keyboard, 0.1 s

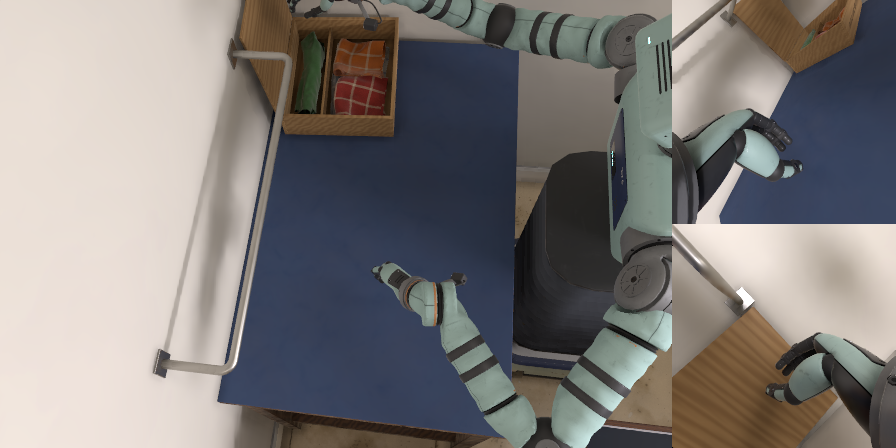R -168 1030 916, -64 77 6, -76 -64 7, 22, tips 12 22 104, 18 56 105, 3 57 105. L 3 1242 379, -10 99 9, 73 14 -67, 24, tips 13 -21 105, 18 -58 105, 3 -58 105. Base. Camera 1364, -8 92 38, 100 9 0

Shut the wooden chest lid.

R> a8 r9 s2 i1 j2 x1
